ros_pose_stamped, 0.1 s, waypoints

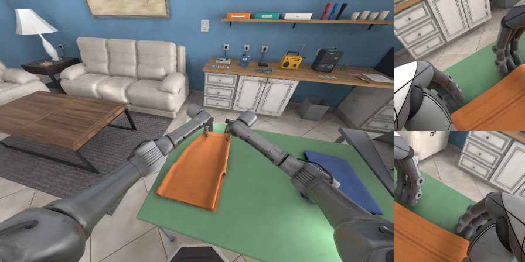R 745 -211 25, -6 24 -97, 98 -17 -10, 56, tips 13 15 134, 25 87 136, 6 87 135, -11 87 131. L 774 -94 27, -17 -17 -97, -93 37 10, 55, tips 13 -15 134, 25 -87 135, 6 -87 135, -11 -88 131. Base. Camera 140 -3 637, 73 -1 -69, -2 -100 0
right_pose: {position: {x: 0.7446, y: -0.2113, z: 0.0252}, orientation: {x: -0.762, y: -0.635, z: -0.056, w: 0.114}}
right_gripper: {position: 0.0555}
right_thumb: {thumb_x: 0.0127, thumb_y: 0.0150, thumb_z: 0.1342}
right_index: {index_x: 0.0249, index_y: 0.0867, index_z: 0.1355}
right_middle: {middle_x: 0.0062, middle_y: 0.0868, middle_z: 0.1353}
right_ring: {ring_x: -0.0111, ring_y: 0.0873, ring_z: 0.1312}
left_pose: {position: {x: 0.7741, y: -0.0941, z: 0.0270}, orientation: {x: 0.563, y: -0.818, z: 0.024, w: 0.120}}
left_gripper: {position: 0.0550}
left_thumb: {thumb_x: 0.0128, thumb_y: -0.0154, thumb_z: 0.1339}
left_index: {index_x: 0.0246, index_y: -0.0866, index_z: 0.1353}
left_middle: {middle_x: 0.0062, middle_y: -0.0865, middle_z: 0.1351}
left_ring: {ring_x: -0.0114, ring_y: -0.0876, ring_z: 0.1314}
base: {forward: 0.0000, left: 0.0000, turn_left: 0.000}

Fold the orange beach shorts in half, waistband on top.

right_pose: {position: {x: 0.7447, y: -0.2101, z: 0.0238}, orientation: {x: -0.762, y: -0.635, z: -0.054, w: 0.112}}
right_gripper: {position: 0.0553}
right_thumb: {thumb_x: 0.0129, thumb_y: 0.0148, thumb_z: 0.1342}
right_index: {index_x: 0.0250, index_y: 0.0875, index_z: 0.1355}
right_middle: {middle_x: 0.0062, middle_y: 0.0866, middle_z: 0.1353}
right_ring: {ring_x: -0.0111, ring_y: 0.0874, ring_z: 0.1312}
left_pose: {position: {x: 0.7736, y: -0.0942, z: 0.0247}, orientation: {x: 0.563, y: -0.818, z: 0.024, w: 0.120}}
left_gripper: {position: 0.0549}
left_thumb: {thumb_x: 0.0129, thumb_y: -0.0151, thumb_z: 0.1339}
left_index: {index_x: 0.0246, index_y: -0.0874, index_z: 0.1353}
left_middle: {middle_x: 0.0062, middle_y: -0.0864, middle_z: 0.1351}
left_ring: {ring_x: -0.0115, ring_y: -0.0870, ring_z: 0.1314}
base: {forward: -0.0002, left: -0.0001, turn_left: 0.000}
